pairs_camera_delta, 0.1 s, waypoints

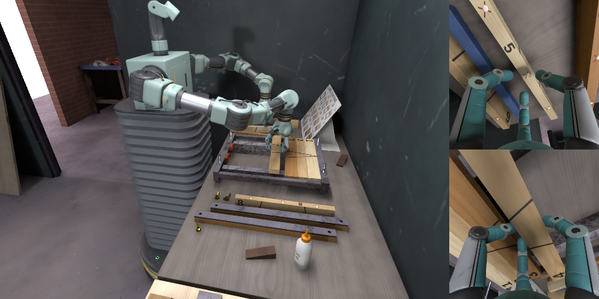R 255 0 1162, -3 87 49, -32 -47 82, 38, tips 0 -22 144, 36 21 147, -16 5 143. L 248 -175 1552, 4 88 48, -14 48 -87, 44, tips 0 30 147, 26 -15 146, -26 -15 147. Base. Camera 663, -3 -88 -48

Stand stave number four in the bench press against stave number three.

R: position x=-1 y=+15 z=+7 rotation rx=+0.2 ry=-0.2 rz=-0.2 grip=-15 thumb thumb_x=+0 thumb_y=+4 thumb_z=-1 index index_x=-30 index_y=-16 index_z=-11 middle middle_x=+15 middle_y=+7 middle_z=-5 | L: position x=-1 y=+28 z=+15 rotation rx=-0.1 ry=+0.4 rz=+0.3 grip=+1 thumb thumb_x=+0 thumb_y=+0 thumb_z=+0 index index_x=+0 index_y=+0 index_z=+0 middle middle_x=+0 middle_y=+0 middle_z=+0 | base forward=+0 left=-1 turn_left=+0.0
